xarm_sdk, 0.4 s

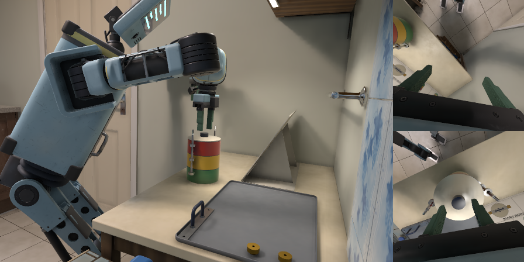R 447 -128 205, -1 -1 -100, 72 69 -1, 56. L 478 191 295, 0 0 -100, 0 100 0, 110. Base. Camera 192 -1082 346, 23 96 -16, 97 -22 4
right.set_servo_cartesian([446.9, -128.4, 204.7, -179.2, -0.4, 133.5])
right.set_gripper_position(430)
left.set_servo_cartesian([478.2, 191.2, 295.1, -180.0, 0.0, -180.0])
left.set_gripper_position(850)
base.move(0.0, 0.0, 0.0)

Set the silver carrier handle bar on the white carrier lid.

right.set_servo_cartesian([430.7, -186.3, 236.6, -179.3, -0.3, 136.0])
right.set_gripper_position(687)
left.set_servo_cartesian([477.7, 191.4, 295.0, -180.0, 0.0, -180.0])
base.move(0.0, 0.1, 0.0)
